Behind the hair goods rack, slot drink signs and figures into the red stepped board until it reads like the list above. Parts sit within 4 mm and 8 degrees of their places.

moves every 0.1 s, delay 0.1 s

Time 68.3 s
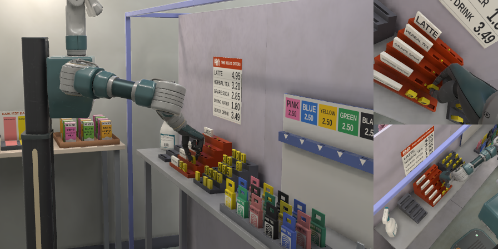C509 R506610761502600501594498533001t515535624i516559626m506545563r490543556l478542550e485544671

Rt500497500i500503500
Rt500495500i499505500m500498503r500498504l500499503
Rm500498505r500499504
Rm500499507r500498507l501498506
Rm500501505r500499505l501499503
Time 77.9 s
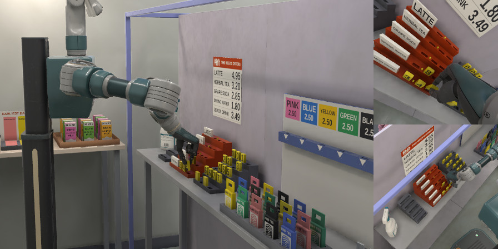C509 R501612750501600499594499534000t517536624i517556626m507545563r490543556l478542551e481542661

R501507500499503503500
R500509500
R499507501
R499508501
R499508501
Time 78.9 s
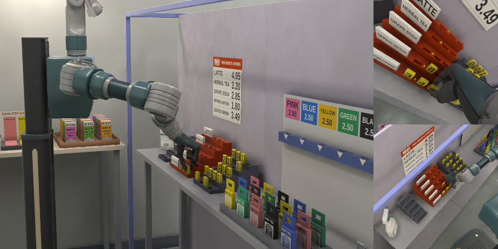C509 R501617750499600499595502531000t517536624i517556626m507545563r490543556l478542551e481545662

Rt500499500i500501500
Rt500499500i500502500
Rt500498500i500502500
R500499501t500497500i500503500
Rt500494499i499507499m500498503r500499502l500499501
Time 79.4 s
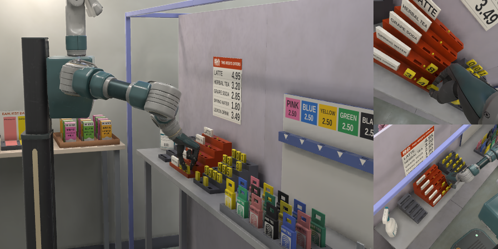C509 R501617750499600499595502531003t516534625i517559626m507545563r490543556l478542551e481545662

R499499501t499496500i498506499m500499504r500498506l501497503
Ri498504499m500499507r500499505l501498505
Rm500500504r500499503l500499503
Rr500500502l500500502
R499500500500500499500m500500502r500500502l500500502
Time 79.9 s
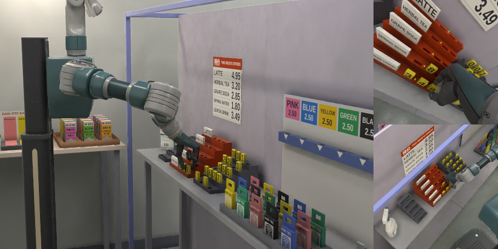C509 R501617750499600499595502531010t515529625i515563625m507544569r490541562l478539556e481545662

R499500500501500498500r500501503
R499500500501500497500i499502501r500500502
R498500500501500496500m499500502r500500502l501500502
R498500501501500495500m499500502
R498498501501500496500r500499501
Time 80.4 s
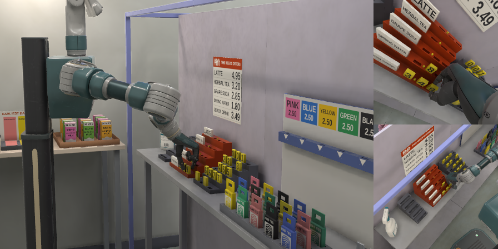C509 R501617749504600500595497531010t515529625i515565626m506544571r490541565l479539558e481546661

R498494501m500500502r500499501l500500501
R501486499m500500502e500489497
R504478497500500499500i500499500e499484493
R513473491e495481487
R524472483501500499500e489480479
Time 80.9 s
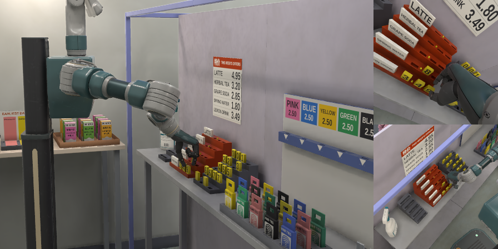C509 R502611749507600501595493531010t515529625i515565626m506543574r490540566l479539559e480541659

R535473476501500497500i500499499e485478473
R540476472502499496500
R542479470502499495500
R543481470502499494500
R543483471502499494500
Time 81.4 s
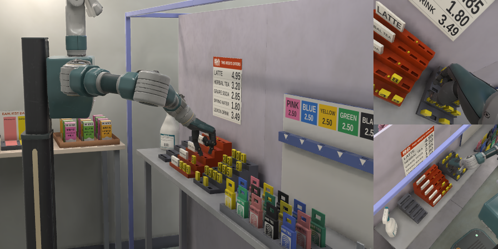C509 R520599737512599504594488532010t515529625i515564625m506544574r490540566l479539559e473534648

R545484472502499495500e489491487
R545487474
R543490478501499498500
R535497483
R523503490
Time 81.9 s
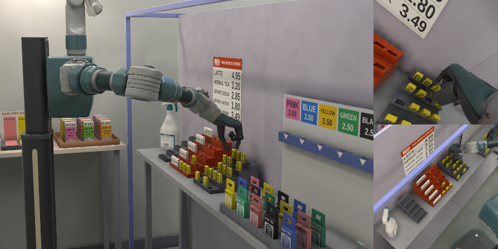C509 R543592723518598507592481533010t515529625i515564625m506544574r490540566l479539559e468530643

R511506495
R503504499
hold
hold
hold
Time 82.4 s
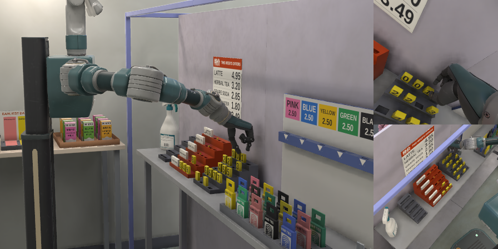C509 R550594720519598507592480533010t515529625i515564625m506544574r490540566l479539559e469531644

R499499501
R499501501t500504500i500498500
R500511501t500506500i501496501e503503503
R501521502e504509505
R500517502t500505500i501495500e502508502
R500506501t499505500i500493500e500504500
Rt499505500i500493500
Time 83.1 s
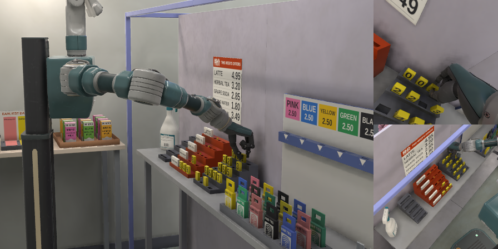C509 R551600720519598507592480533001t515535625i516559626m506544574r490540566l479539559e470533645

Rt500502499i500497499
Rt501507498i501493497m500500499r500500499l500500499
R499499501t502512495i502490495m500500497r500500497l501500497
R499491501
R498481502t501513496i502489496m500500497r500500497
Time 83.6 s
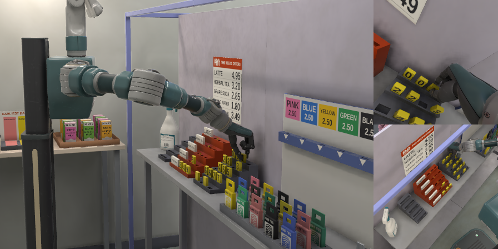C509 R551600720518598507592480533000t515536625i516557626m506544573r490540564l479539558e470533645

R496468503t501512497m500500497r500500497l501500497
R492460506m500500497e495481495
R481461514e497481498
R470470523500501500500m500500497r500500497l500500498e499486500
R462484533499501501500e505493506
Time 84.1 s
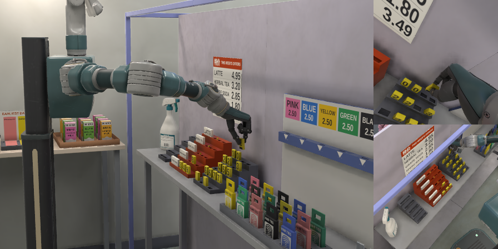C509 R547584722519598507592480533000t515537625i516557626m506544569r490540561l479539555e469526643

R460493538499501501500e511496513
R461501542499502502500m500500497r500501498l500501499
R462506543499502502500
R463510543499501502500
R463512543499501502500m500501498r500501499l500501499e523504535
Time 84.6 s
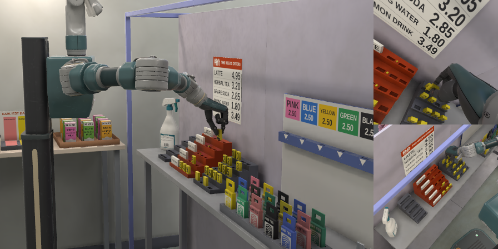C509 R528581741517598505593482531000t515537625i516557626m506544565r490541558l479540552e475524651

R464513543500502502500e523504539
R464515543e522507544
R465520541499501501500m500500499r499501499l500501499
R468525538
R475533530
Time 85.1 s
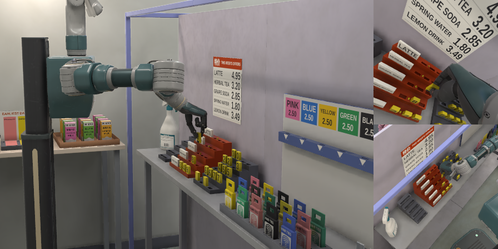C509 R508591764515599504595485529000t515537625i516557626m506545563r490542557l478541551e488530676

R482536521500500501500e506526527
R490532510e502521515
R496523504e500514507
R499513501e500507501
hold
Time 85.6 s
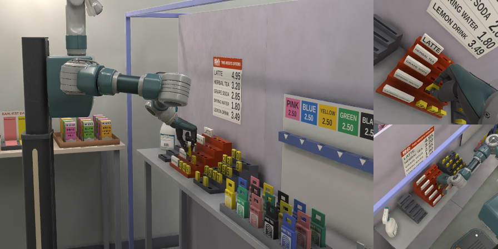C509 R502605772513599504595486528000t515537625i516557626m506545563r490542556l478542551e490539684

R499500500
hold
hold
R500503500
R502506499
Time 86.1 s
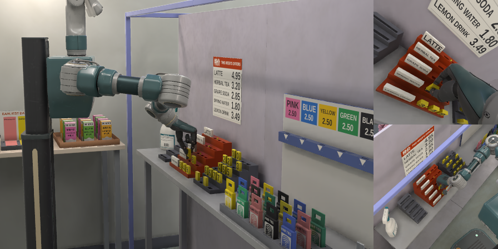C509 R502606771514599504595486529000t515537625i516557626m506545563r490542556l478542551e490540684

R503508499
R502508499
R500508500
R499507501
R498504502
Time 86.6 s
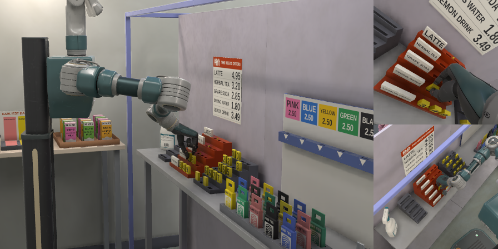C509 R503611771513599504595486529000t515537625i516557626m506545563r490542556l478542551e490542684

R498502501
hold
hold
R499499501t502509497i501492498r500501500
Rt500503499i500497499
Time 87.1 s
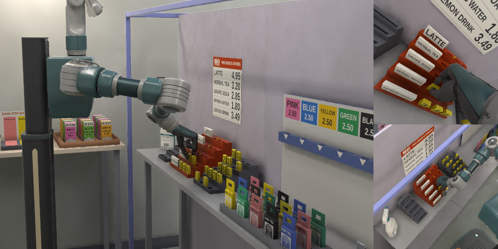C509 R503611771514599504595486529000t515537625i516557626m506545563r490542556l478542551e489543684

R499499501500500499500t500499500i500501500r500499500
Rt500499500r500499500
R499499500500500499500t500498500i500502500
R499499500501500499500t500498500i500502500
R498500500501500498500t500494500i499506500m500500502r500500501l500499501
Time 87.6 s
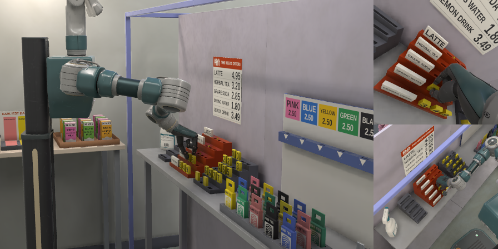C509 R503611771515599504595484528003t515534625i516559626m506545563r490542556l478542551e489543684

R498500501r500498503
R498496501500500499500m500499507r500499506l500499504
R499491501m500499504l501499503
R500483500m500499507r500500503l501499506e501487498
R503476497m500500505r500500502l500500503e500483494
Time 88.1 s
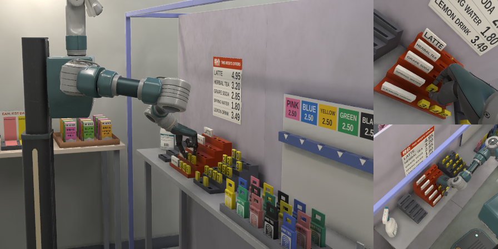C509 R503607771516599505594483528010t515529625i515565626m506544569r490540562l478540555e490541683

R513472489500500499500t500500499m500500505r500500502l500500503e497480483
R522474479r500500502l500500502e493480471
R531479471500498499500m500500502r500500502e489480463
R535484467r500500502e486485460
R537489466500498499500l501500501
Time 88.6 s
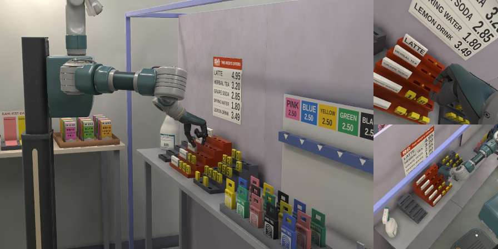C509 R513597762517598505594482530010t515529624i515565626m506544574r490540565l478540559e487533673

R538491466501498499500
R538494467501498499500e483493469
R539494468500498498500e486493477
R538495472e490492485
R534497477500499499500
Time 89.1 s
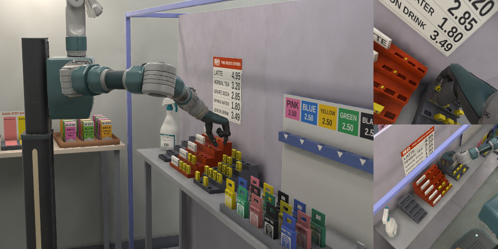C509 R535592743519598506592480533010t515529624i515565626m506544574r490540566l479540559e478527655

R525501485
R516504491
R507503497
R501501500
hold
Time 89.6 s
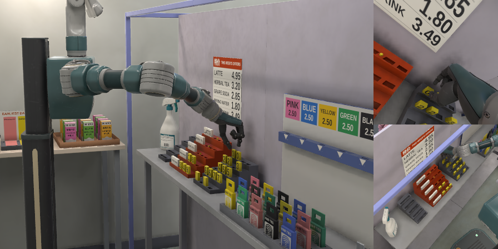C509 R543593738519598507592480533010t515529624i515565626m506544574r490540566l479540559e477528654

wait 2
R500512501t500502500i500495499
R501523501t500504501i500493500
R500520501
Rt500504500i500495500
R498499501500500500500t500506500i501493500
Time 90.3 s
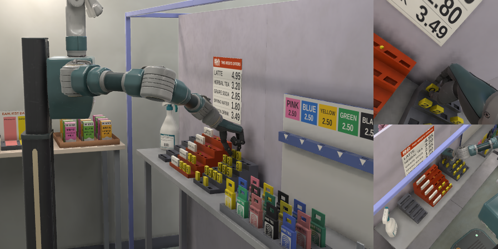C509 R544600738519598507592480533004t515532625i516559626m506544574r490540566l479540559e478532655

Rt500506500i501493500
Rt500501499i500496499
R499498501t501505498i501493497m500500499
R499491501t501510496i502490496m500500497r500500497l500500497
R498481501t502512496
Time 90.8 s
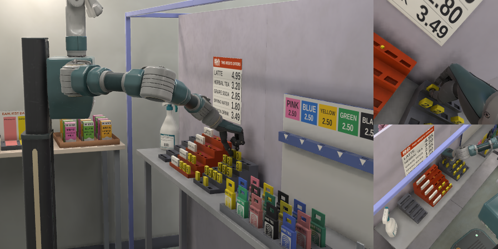C509 R544600738519598507592480533000t515534625i516555626m506544574r490540566l479540559e478531655

R488475503t501513496i502490496m500500497r500500497e497484497
R475475507500501501500m500500497r500500497l501500498
R460485513499502502500t501511497m500500497l501501498
R450496519499502503500m500500497r500500497l501501498
R447509524498502504500m500500497r500500497l500500498e509503512
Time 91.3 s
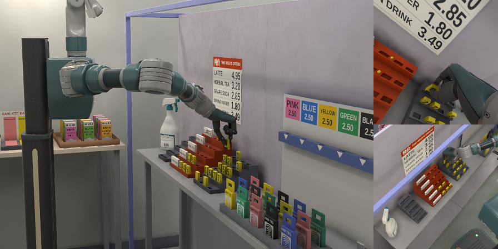C509 R532590742518598506593481532000t515535624i517555626m506544569r490540561l479540555e477526654

R449516526499502504500e513506520
R456525525499502503500m500500497r500501497l500500498
R464532520499501503500
R478530512t502511497m500500497l500501498
R489523505
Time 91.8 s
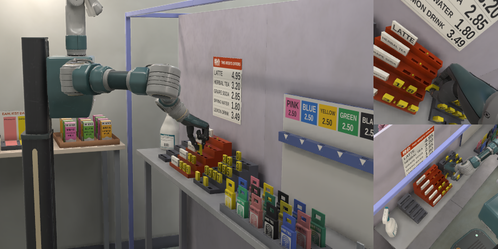C509 R510601753512599504595487529000t515535624i517555625m507544565r490541557l479540552e483534664

R496513501m500501498r500501499l500501499
hold
hold
Ri501490497r499501499
R500500501500501500500
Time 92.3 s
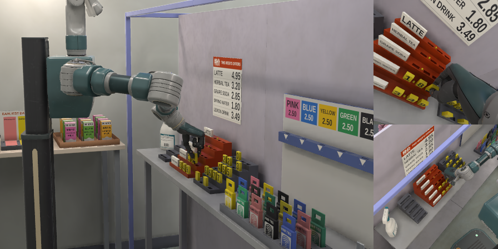C509 R508606753512599504595488529000t515535625i517555625m507545563r490542556l478542551e483536664

R502502500500502500500
R503506499500503500500
R504508499
R503508500
R500507500e500503502
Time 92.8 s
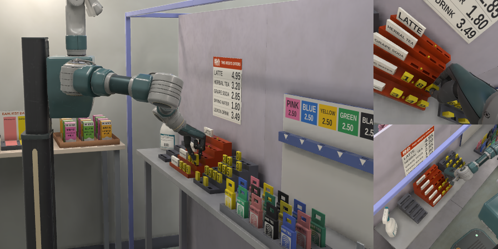C509 R510609753512599504596488526000t515535625i516555626m507545563r490542556l478542551e483538665

R498507501e501501503
hold
hold
hold
Rt502508497i502492497
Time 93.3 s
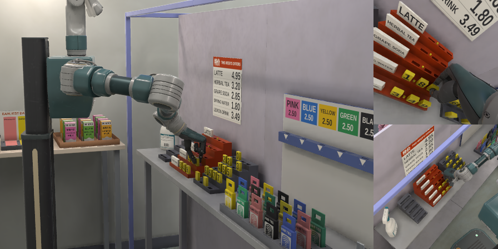C509 R510611753512599504596488526000t515535624i516555626m507545563r490542556l478542551e484538665

Rt500503499i500497499
R499499501500500499500t500499500i500501500
Rt500499500
R498500500500500498500t500498500i500502500
R498500500501501498500t500498500i499502500
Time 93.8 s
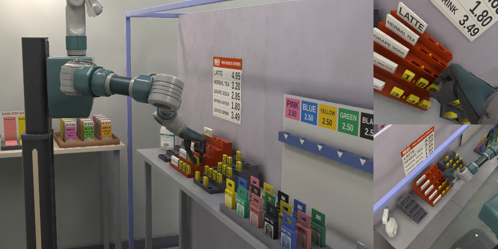C509 R510611753513599504596487526002t515533625i516557626m507545563r490542556l478542551e484539665

R498500500501501497500t500495500i499508500m500500502r500499501l500499501
R499499501501500497500t500495500m500500504r501497503l500499504
R498496501t500498500m500499504r500498506l500499503
R499491501m500499507r500499505l501499506
R500482500i500500499m500500504l501499504
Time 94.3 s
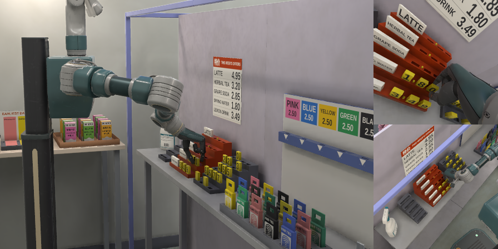C509 R510610753516598505595483526010t514529625i515564626m507544567r490540560l478540554e483539665

R503475498m500501504r500500502l501499504
R512472491500498499500m500500502r500500502e493480485
R523474484500497499500m499500502r500500502e489479478
R534482476500496498500m499500502r500500502l500500501e485482475
R540490473500495498500r500500502
